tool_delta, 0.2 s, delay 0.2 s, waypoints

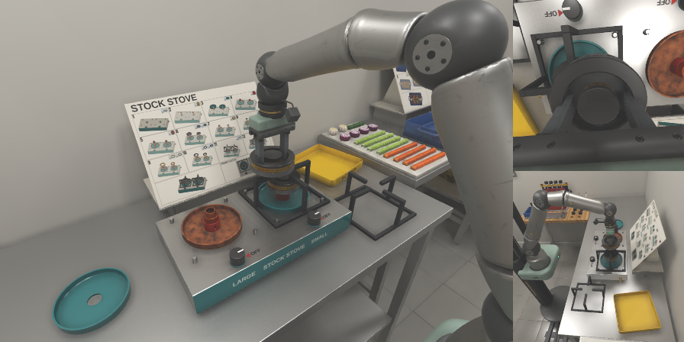R 33 347 651, 0 100 0, -84 0 -54, 63. Camera 569, -1 51 86, 100 2 0

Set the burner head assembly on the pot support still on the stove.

R498469503500500500510
